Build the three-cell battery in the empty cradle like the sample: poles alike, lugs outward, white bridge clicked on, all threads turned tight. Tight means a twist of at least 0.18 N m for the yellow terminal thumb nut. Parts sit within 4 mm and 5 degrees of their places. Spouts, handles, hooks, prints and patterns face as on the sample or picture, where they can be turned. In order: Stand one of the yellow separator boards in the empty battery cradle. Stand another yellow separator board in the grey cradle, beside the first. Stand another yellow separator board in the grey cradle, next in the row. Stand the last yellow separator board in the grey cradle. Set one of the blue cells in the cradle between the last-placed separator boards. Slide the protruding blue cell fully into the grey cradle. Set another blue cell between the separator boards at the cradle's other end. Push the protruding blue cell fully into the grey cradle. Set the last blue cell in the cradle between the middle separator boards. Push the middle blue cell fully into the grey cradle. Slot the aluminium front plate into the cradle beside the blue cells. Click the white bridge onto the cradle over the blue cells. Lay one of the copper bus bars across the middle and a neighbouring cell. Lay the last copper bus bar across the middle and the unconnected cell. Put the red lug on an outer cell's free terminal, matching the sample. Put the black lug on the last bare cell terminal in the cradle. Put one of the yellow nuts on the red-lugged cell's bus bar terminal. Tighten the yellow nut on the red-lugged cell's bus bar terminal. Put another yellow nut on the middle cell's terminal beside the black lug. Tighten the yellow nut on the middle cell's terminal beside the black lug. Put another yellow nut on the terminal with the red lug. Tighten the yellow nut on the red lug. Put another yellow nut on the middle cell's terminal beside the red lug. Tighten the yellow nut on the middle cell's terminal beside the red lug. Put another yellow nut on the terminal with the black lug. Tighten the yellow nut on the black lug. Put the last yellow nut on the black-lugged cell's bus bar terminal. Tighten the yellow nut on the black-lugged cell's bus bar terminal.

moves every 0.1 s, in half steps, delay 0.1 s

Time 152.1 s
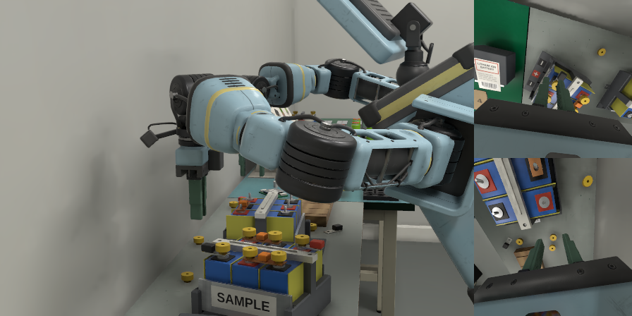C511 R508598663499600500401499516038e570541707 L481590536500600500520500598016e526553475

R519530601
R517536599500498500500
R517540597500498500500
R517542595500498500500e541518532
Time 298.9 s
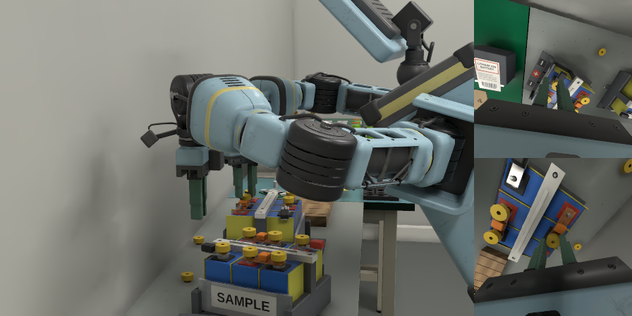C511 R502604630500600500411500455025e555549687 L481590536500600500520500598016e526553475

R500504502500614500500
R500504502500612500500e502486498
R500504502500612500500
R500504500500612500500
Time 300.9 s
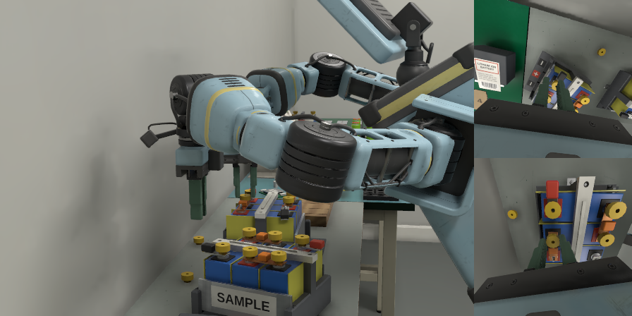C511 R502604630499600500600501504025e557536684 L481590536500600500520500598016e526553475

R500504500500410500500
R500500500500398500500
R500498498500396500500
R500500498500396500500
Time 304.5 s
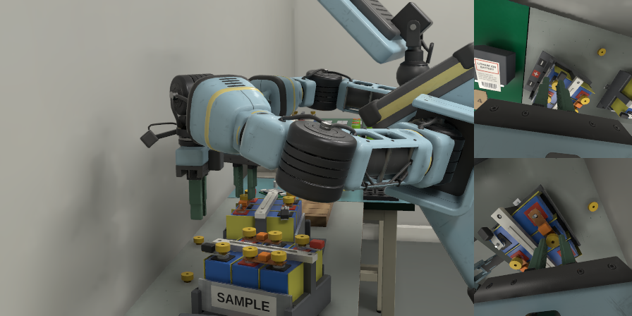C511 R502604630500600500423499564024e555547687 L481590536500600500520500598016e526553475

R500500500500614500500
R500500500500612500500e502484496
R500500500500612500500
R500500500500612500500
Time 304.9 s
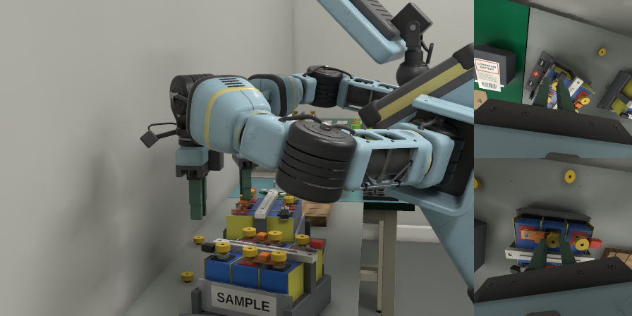C511 R502604630499600500496500600024e556544686 L481590536500600500520500598016e526553475

R500500500500612500500
R500500500500612500500
R500500500500612500500e503478494
R500500500500612500500
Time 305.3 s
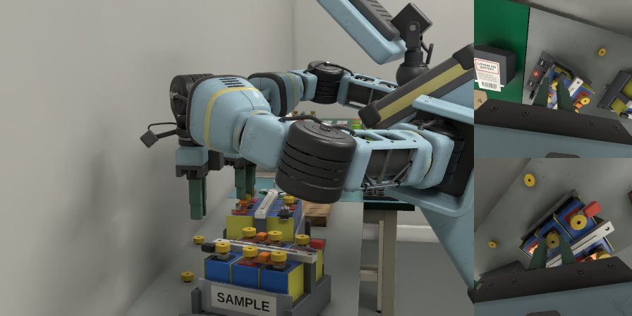C511 R502604630499600500571500570024e556542686 L481590536500600500520500598016e526553475

R500500500500612500500
R500500500500612500500
R500500500500608500500
R500500500500582500500
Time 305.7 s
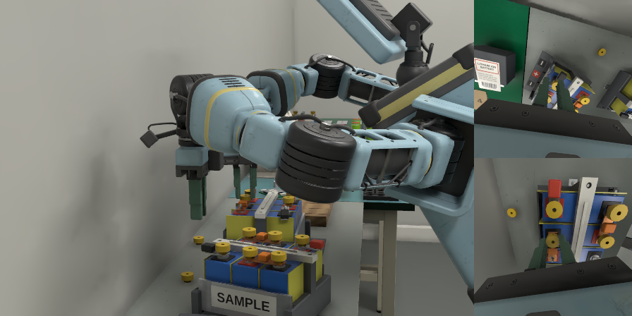C511 R502604630499600500600501496024e557537684 L481590536500600500520500598016e526553475

R500500500500552500500
R500500500500526500500
hold
hold
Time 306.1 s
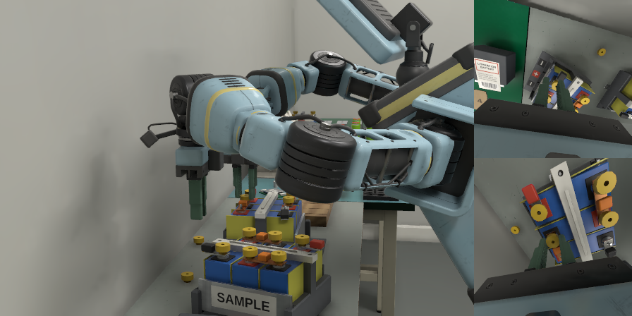C511 R502604630499600500593501462024e557535683 L481590536500600500520500598016e526553475

R502500500500484500500
R502500500500462500510
R500498500500430500509
R500498500500404500500
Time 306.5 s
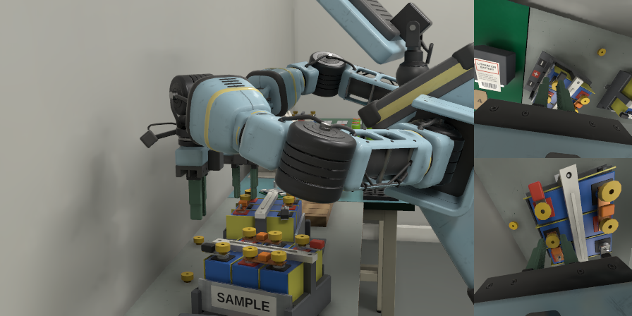C511 R502605630500600501598501481034e557536684 L481590536500600500520500598016e526553475

R500500502500392500500
R500502500500388500500e499514506
R498500500500388500500
R500500498500388500500
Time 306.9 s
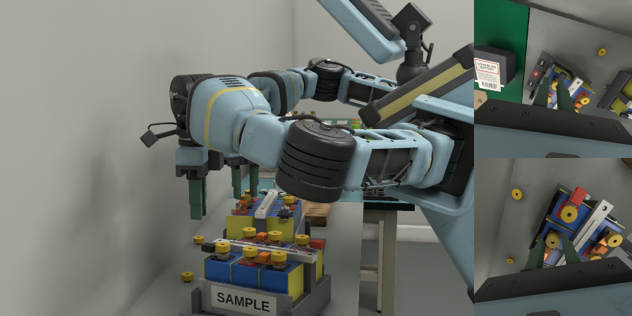C511 R502604630499600500582500557033e556540685 L481590536500600500520500598016e526553475

R500500500500388500500
R500500500500388500500
R500500500500388500500e500508504
R500500500498388500500
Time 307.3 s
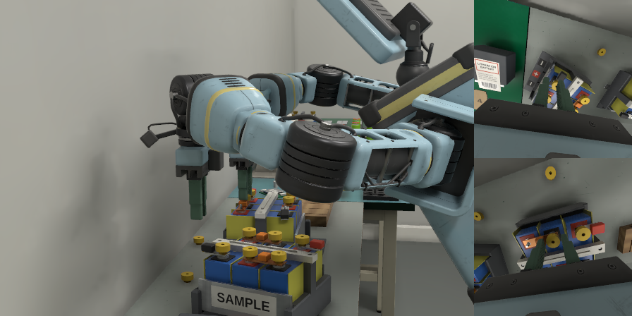C511 R502604630500600500514500599033e556543686 L481590536500600500520500598016e526553475

R500500500500388500500
R500502502500388500500
R500500500500388500500
R500500500500388500500
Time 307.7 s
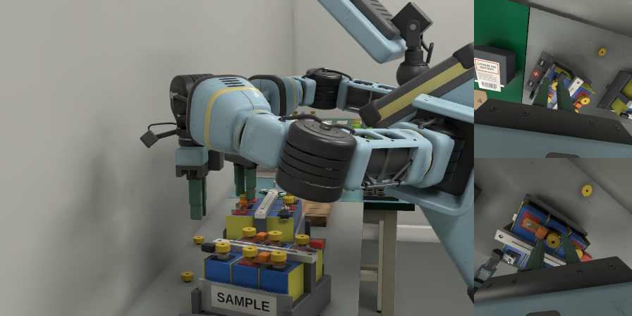C511 R502604630500600500436500577033e555546687 L481590536500600500520500598016e526553475

R500500500500388500500
R500500500500388500500e500502500
R500500500500388500500
R500498500500388500500
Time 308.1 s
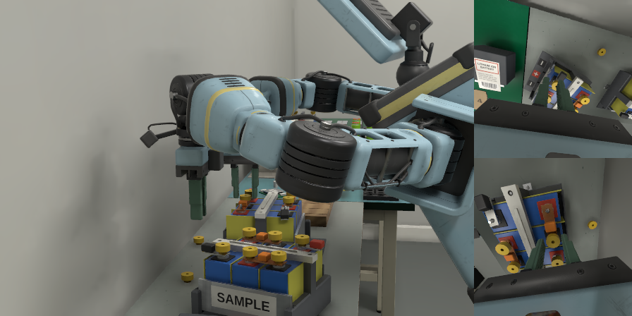C511 R502604630500600501400500505033e555548687 L481590536500600500520500598016e526553475

R500500500500388500500
R500500500500388500500
R500500500500388500500
R498500500500394500500
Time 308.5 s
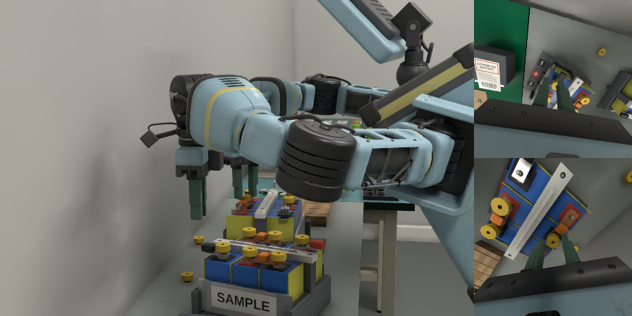C511 R502604630499600500429500430033e555550687 L481590536500600500520500598016e526553475

R500502500500418500500
R500500500500450500467
R500500500500490500500
R500500500500528500500
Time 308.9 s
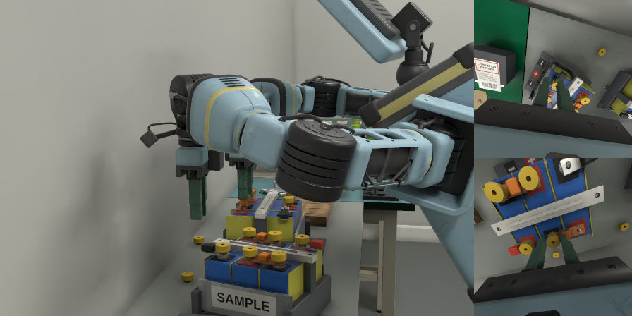C511 R502604630499600500472500404025e555552688 L481590536500600500520500598016e526553475

R500500500500568500500e500490498
R500500500500596500500
R500500500500610500500
R500500500500612500500
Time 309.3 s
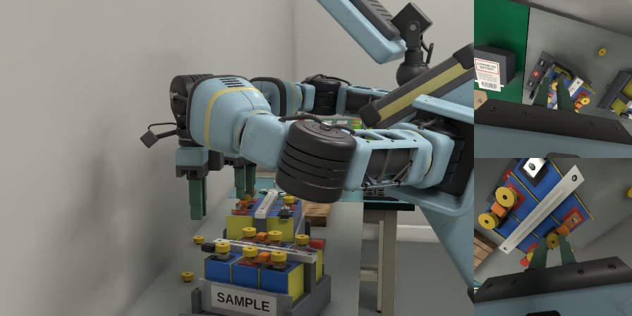C511 R502604630499600500427500432024e555551687 L481590536500600500520500598016e526553475

R500500500500612500500e500488498
R500500500500612500500
R500500500500612500500
R500500500500612500500
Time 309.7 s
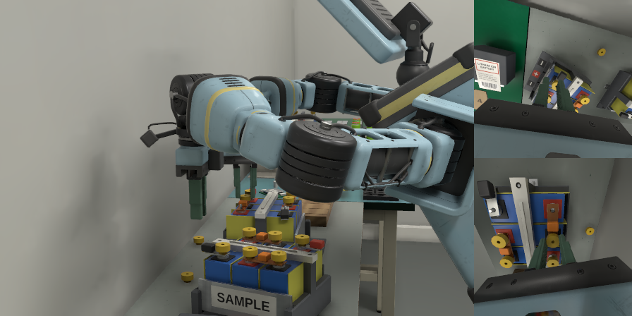C511 R502604630499600501400499508024e555549687 L481590536500600500520500598016e526553475

R500500500500612500500e502486498
R500500500500612500500
R500500500500612500500
R500500500500612500500
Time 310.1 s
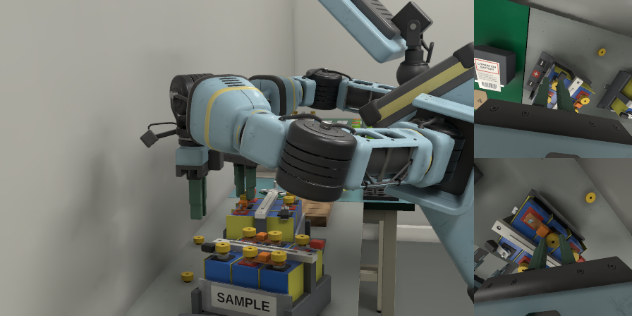C511 R502604630500600501438499579024e555546687 L481590536500600500520500598016e526553475

R500500500500612500500
R500500500500612500500e504482498
R500500500500612500500
R500500500500612500500
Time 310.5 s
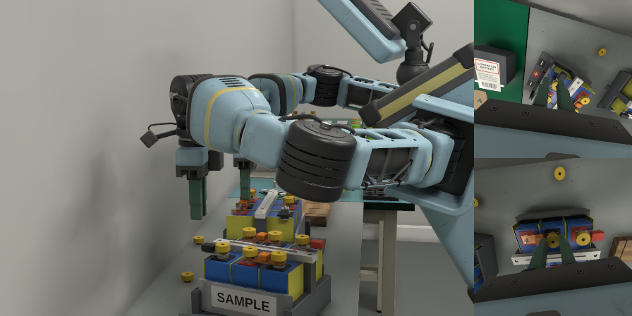C511 R502604630500600500516500599024e556544686 L481590536500600500520500598016e526553475

R500500500500612500500
R500500500500612500500
R500500500500612500500
R500500500500612500500e503476492
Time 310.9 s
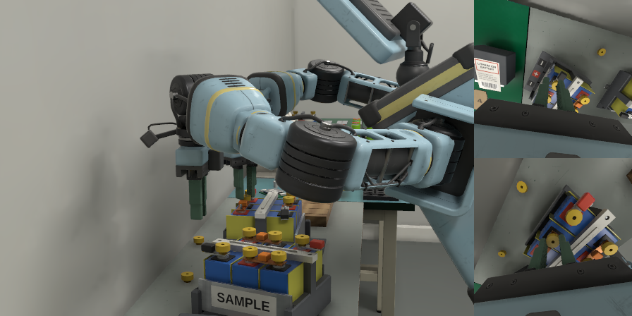C511 R502604630500600500584500554024e556541686 L481590536500600500520500598016e526553475

R500500500500612500500
R500500500500608500500
R500500500500582500500
R500500500500552500500
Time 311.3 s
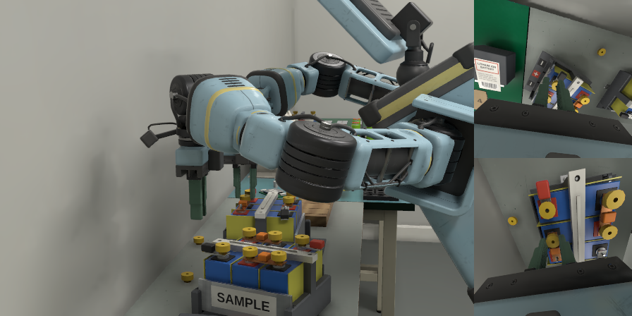C511 R502604630499600500598501479024e557536684 L481590536500600500520500598016e526553475

R500500500500526500500
hold
hold
R500500500500484500500
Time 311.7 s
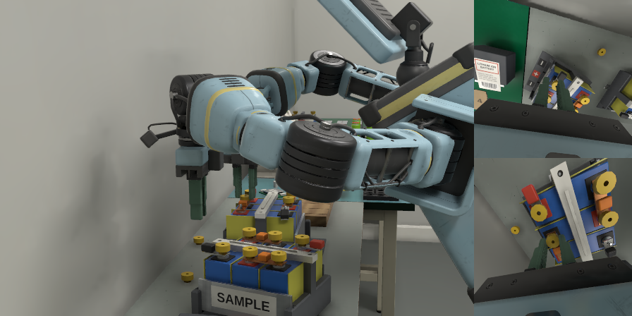C511 R502604630499600500593501463024e557535684 L481590536500600500520500598016e526553475

R500500500500462500510
R500500500500432500509
R500500500500404500500
R500500500500390500500
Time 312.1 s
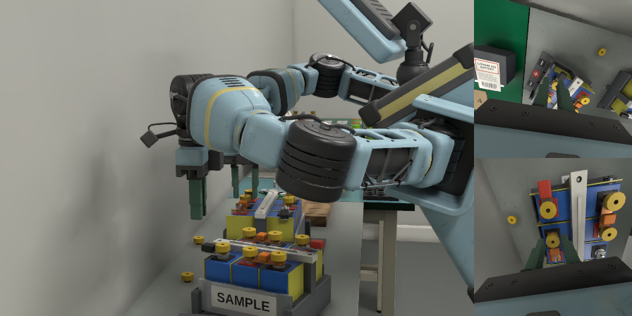C511 R502604630499600500600501499033e557537684 L481590536500600500520500598016e526553475

R500500500500388500500
R500500500500388500500
R500500500500388500500
R500500500500388500500e500508504
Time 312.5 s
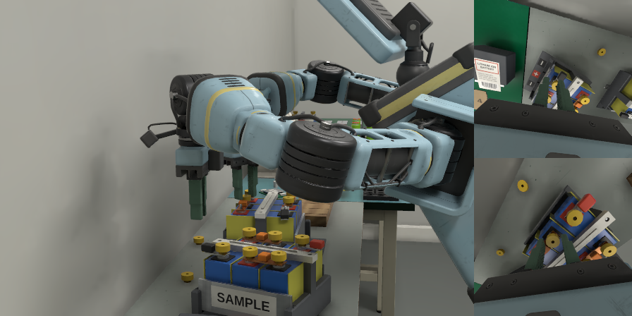C511 R502604630500600500569500573033e556541686 L481590536500600500520500598016e526553475

R500500500500388500500
R500498500500386500500
R500500500498386500500
R500500500498388500500
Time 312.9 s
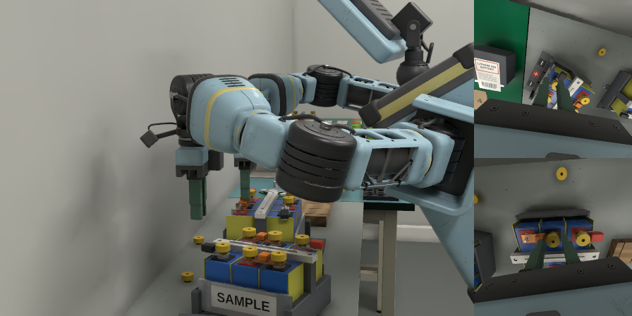C511 R502604630500600500492500600033e556544686 L481590536500600500520500598016e526553475

R500500500500388500500
R500500500500388500500
R500500500500388500500e500506502
R500500500500388502500
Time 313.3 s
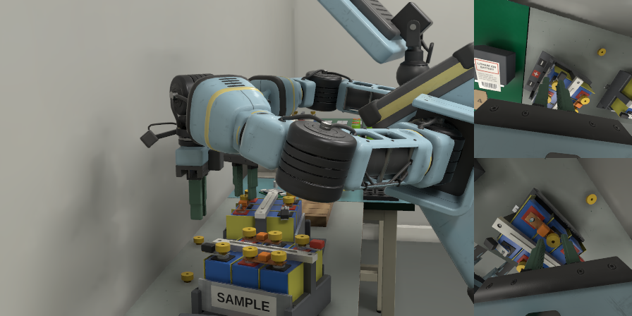C511 R502604630500600500421500562033e555547687 L481590536500600500520500598016e526553475

R500500500500386502500
R500502500500386500500
R500500500500388498500
R498500500500388500500
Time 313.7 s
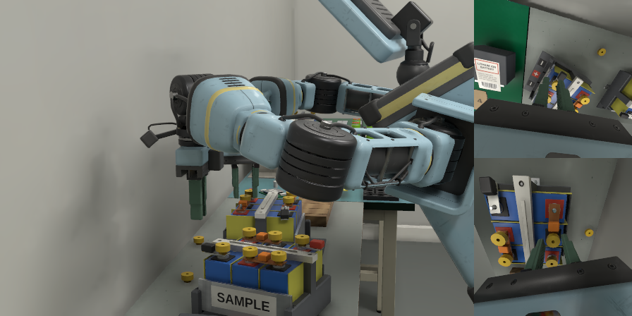C511 R503604630500600500401500483033e555549687 L481590536500600500520500598016e526553475

R498500500500388500500
R500500500500388500500e500500500
R502500500500388500500
R500500500500386500500
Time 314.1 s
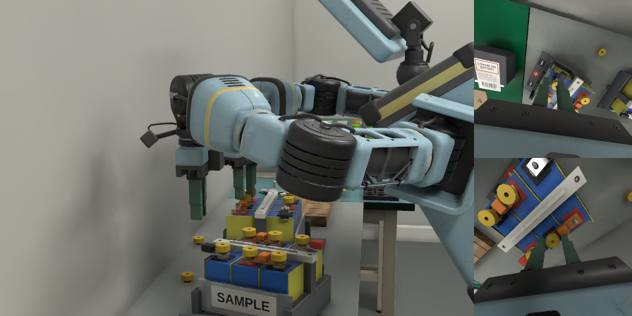C511 R502604630499600500446500416033e555551687 L481590536500600500520500598016e526553475

R500502500500392500500
R500500500500418500500
R500500500500452500467
R500500500500492500500
